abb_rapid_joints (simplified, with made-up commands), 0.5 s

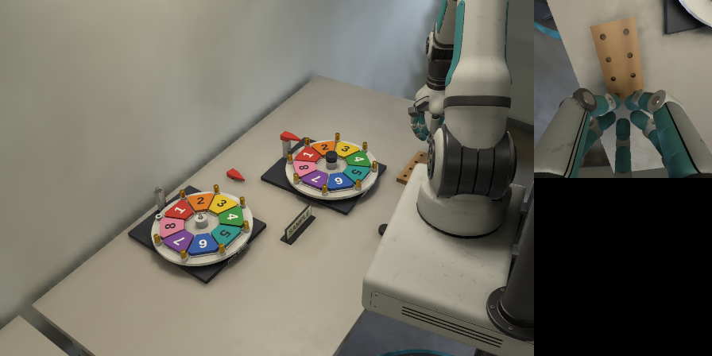R joints 73 29 117 0 34 1, 198 -444 103, 0 0 -100, 27 -96 0, 19, tips 0 -18 147, 17 -5 146, 10 14 146, -10 14 146, -17 -5 146. Torso joints 708. Base. Camera 13 726 912, 40 -67 -63, -89 -46 -7
MoveAbsJ [72.8,28.7,116.8,0.4,34.4,0.9], v10, fine, tool0;
g_MoveTo 18.8;
Set_thumb [0.0,-18.2,146.5];
Set_index [16.6,-5.3,146.3];
Set_middle [10.1,13.7,146.3];
Set_ring [-9.9,13.9,146.4];
Set_little [-16.7,-5.0,146.3];
Set_torso [708.0];
Set_base [0.0,0.0,0.0];

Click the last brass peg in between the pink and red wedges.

MoveAbsJ [75.1,36.9,113.7,-0.3,29.5,-0.7], v150, fine, tool0;
g_MoveTo 20.3;
Set_thumb [0.0,-18.1,146.4];
Set_index [17.1,-5.4,146.6];
Set_middle [10.4,14.0,146.6];
Set_ring [-11.0,15.0,146.5];
Set_little [-17.1,-5.2,146.6];
Set_base [-0.2,0.0,0.0];
